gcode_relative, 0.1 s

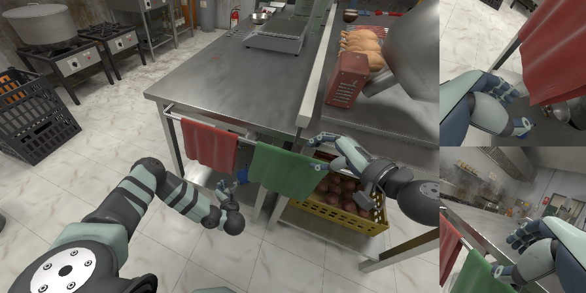R 494 -41 949, 19 67 -72, 76 36 54, 38, tips 13 14 104, 18 64 105, 4 65 105, -10 65 102. L 520 176 649, 98 -6 -21, 5 -89 45, 35, tips 13 -17 105, 17 -64 106, 4 -63 105, -10 -64 102. Camera 126 34 1298, 62 29 -73, 43 -90 0

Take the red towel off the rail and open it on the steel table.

T2 G91 G1 X1.4 Y-3.1 Z-0.7 A-1.4 B-0.4 C3.8 S35.2
